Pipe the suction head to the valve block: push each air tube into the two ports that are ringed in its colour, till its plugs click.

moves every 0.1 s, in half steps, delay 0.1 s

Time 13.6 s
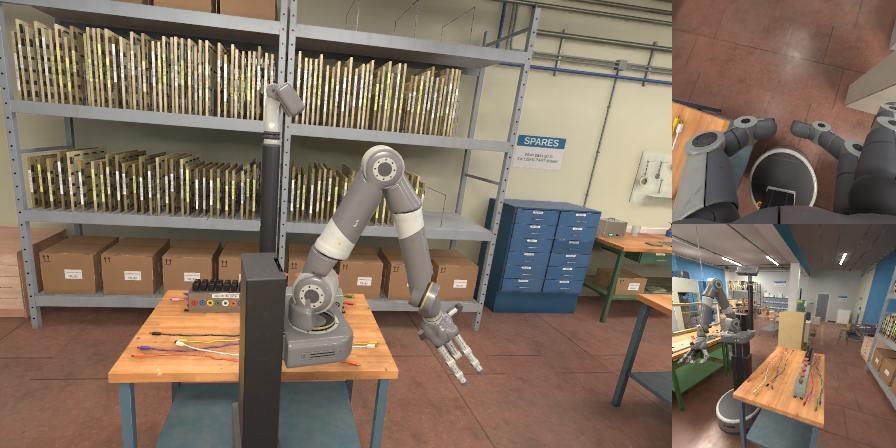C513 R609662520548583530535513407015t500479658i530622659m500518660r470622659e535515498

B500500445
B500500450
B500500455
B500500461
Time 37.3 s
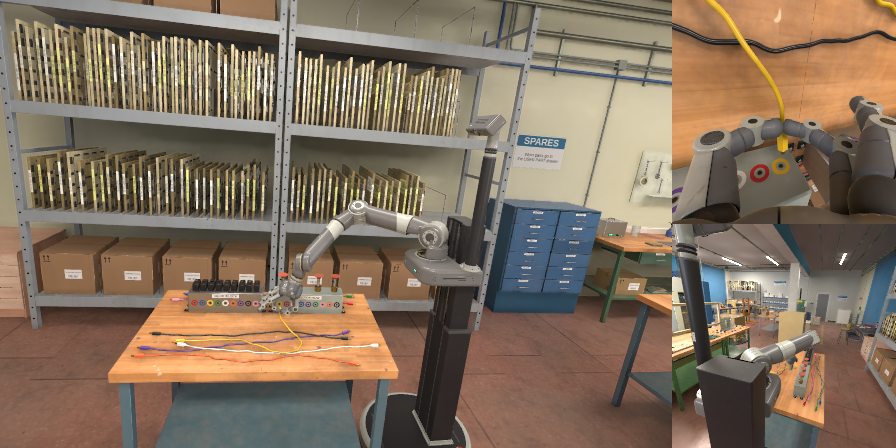C513 R453711661462593499408463488000t500487659i530594676m500508662r470594676e541593717

Rt500508495i500497501m500486491r500497501
R500500500i500499501r500499501
hold
R498500506i500501499r500501499
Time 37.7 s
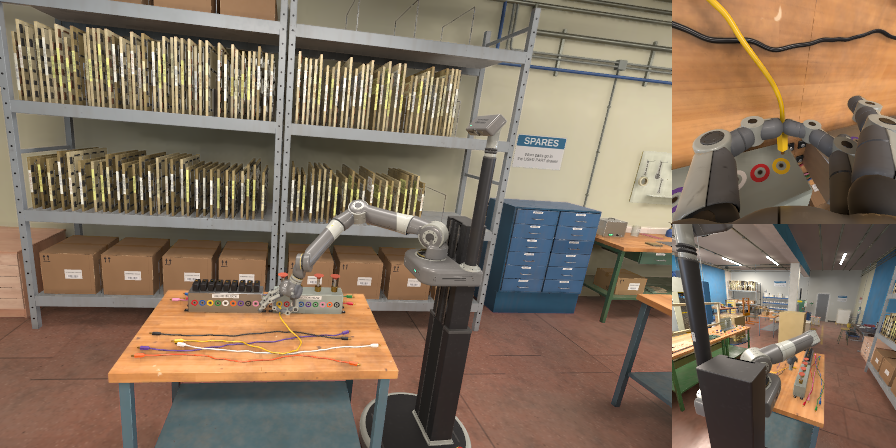C513 R453711661462593499408463488000t500487659i530592677m500508662r470592677e541593717

R496502514502504500500i500501499r500501499
R496502520502506500500
R494502520500506502500
R494502520500506502500
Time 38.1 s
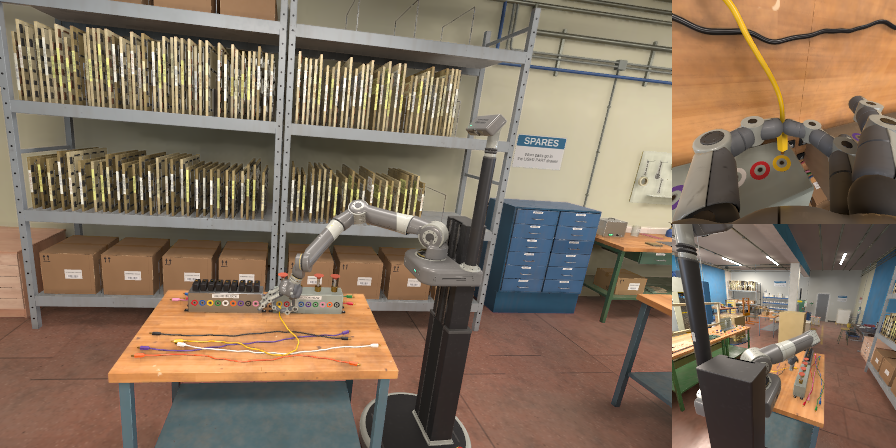C513 R452711664462593501408463490000t500487659i530593676m500508662r470593676e541593717

R496502518500506500500
R496500514500506500500e502506506
R498500512
R500500510
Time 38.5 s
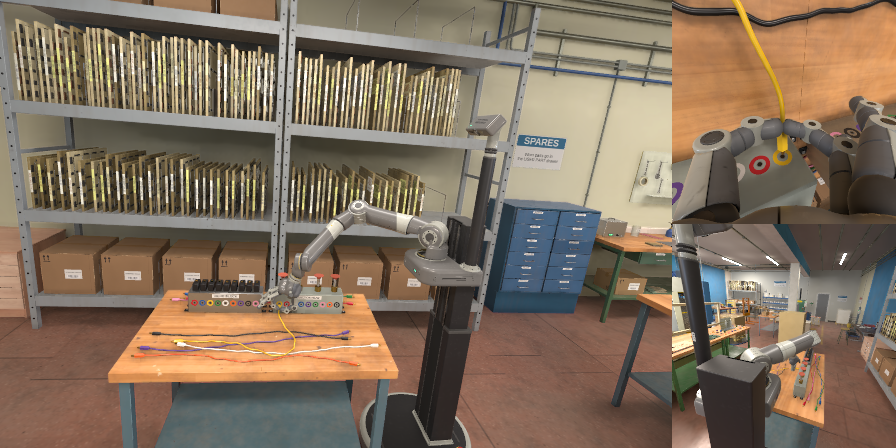C513 R451712668462592502408462494000t500487659i530594676m500508662r470594676e542593718

R500500508
R500500508
R500500510
hold
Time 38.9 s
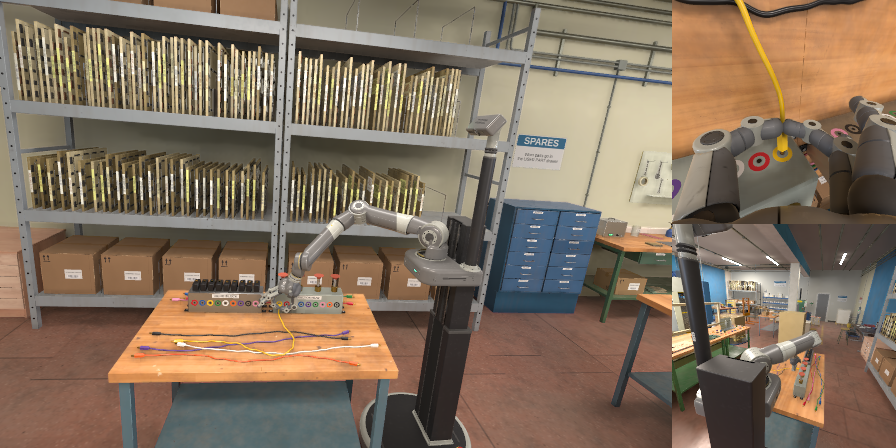C513 R451712670462592503408462494000t500487659i530594676m500508662r470594676e542594720

Rt500509494i500501500m500485490r500501500
Rt500510494m500483489
Rt500512493m500480487
Rt500514491m500478484
R498500510500494500500t500515490m500475482
